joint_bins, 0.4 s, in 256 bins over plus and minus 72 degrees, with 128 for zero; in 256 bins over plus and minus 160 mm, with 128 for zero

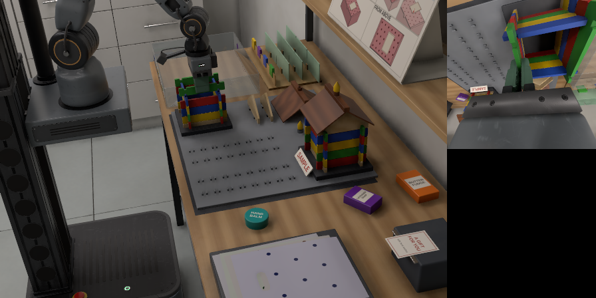R joints 18 13 128 0 38 -19, 390 -108 143, 1 0 -100, -1 100 0, 5. Torso joints 471. Base. Camera 224 -1614 890, 12 84 -53, 98 -18 -7

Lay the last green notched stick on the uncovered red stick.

128 130 128 128 125 128 1 128 128 128 128
